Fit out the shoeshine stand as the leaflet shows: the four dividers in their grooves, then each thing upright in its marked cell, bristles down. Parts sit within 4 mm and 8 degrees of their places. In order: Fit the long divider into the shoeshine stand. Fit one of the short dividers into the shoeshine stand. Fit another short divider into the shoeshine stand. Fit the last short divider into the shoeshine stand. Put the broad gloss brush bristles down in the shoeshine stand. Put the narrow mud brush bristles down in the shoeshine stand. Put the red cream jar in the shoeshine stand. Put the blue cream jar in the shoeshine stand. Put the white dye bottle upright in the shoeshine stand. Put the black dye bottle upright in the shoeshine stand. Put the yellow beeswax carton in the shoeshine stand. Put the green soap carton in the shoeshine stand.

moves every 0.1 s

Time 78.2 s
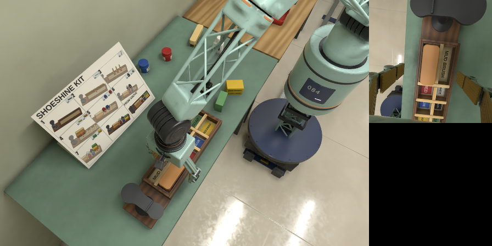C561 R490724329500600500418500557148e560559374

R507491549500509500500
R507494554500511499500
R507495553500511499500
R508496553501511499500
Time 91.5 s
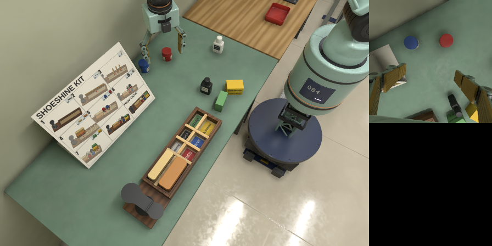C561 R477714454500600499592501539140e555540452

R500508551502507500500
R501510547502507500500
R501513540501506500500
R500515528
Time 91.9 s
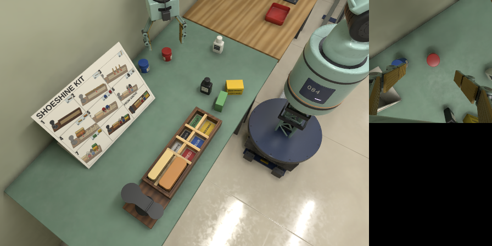C561 R478718475500600498596500530140e553544464

R499514517502501500500
R499508507
hold
hold
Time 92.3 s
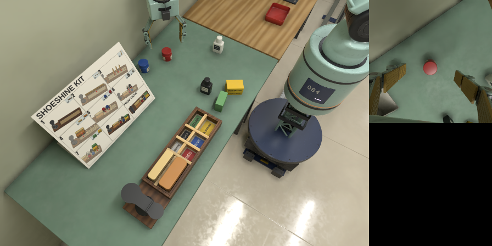C561 R477722480500600499596500529140e551546467

hold
R500508499500501500460
R500515499500501500460
R500522500500500500460
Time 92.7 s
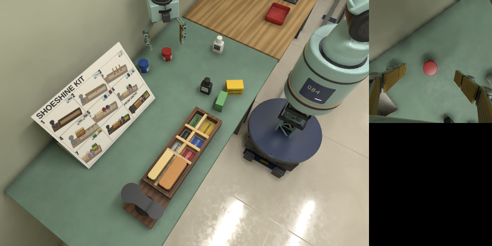C561 R477724479500600500596500528140e549548467

R500522500500500501460
R500518500500500501460
R500511500501500500460
R501504500501500500472
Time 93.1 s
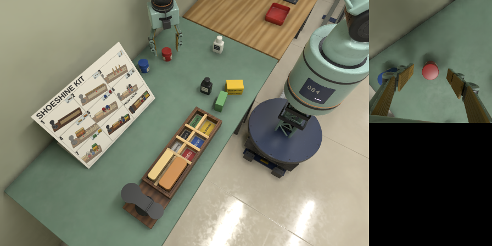C561 R477733479500600500596500528097e545553467

hold
hold
R500500500
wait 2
R500500500500500500465
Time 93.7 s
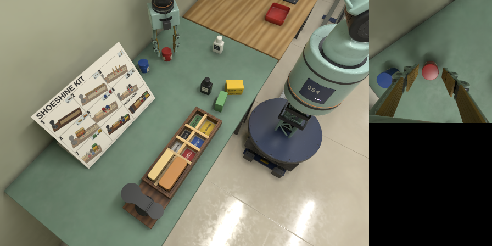C561 R477733479500600501596500528072e545553467

hold
hold
hold
hold
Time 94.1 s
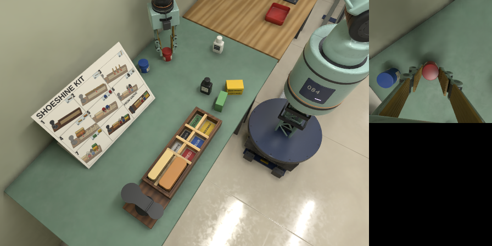C561 R477733479500600501596500528048e545553467

hold
R500498499
R500488498
R501477494500501500500
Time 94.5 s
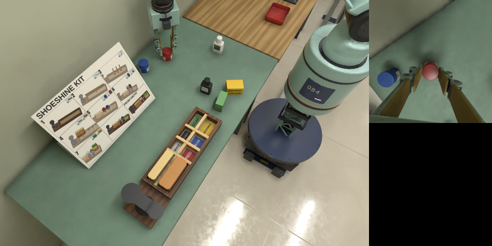C561 R477732479500600501596500528047e546551467

R504470480500504500500
R507471465500507500500
R508476455500509499500
R509482451499509499500
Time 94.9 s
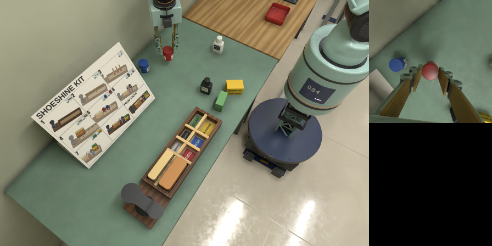C561 R480719466499600501598501518047e553542458

R509487449499509499500
R510489449499510499500
R510490448499510499500
R510493448498509499500
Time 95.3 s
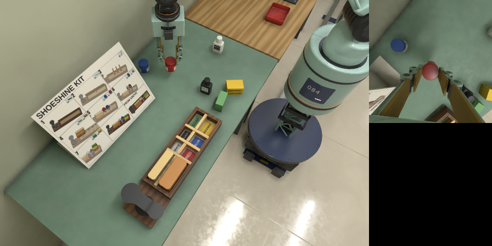C561 R484715446499600502600501505047e558537444

R510493448498509499500
R509494448498510499500
R510496448498510499500
R510497448498509500500
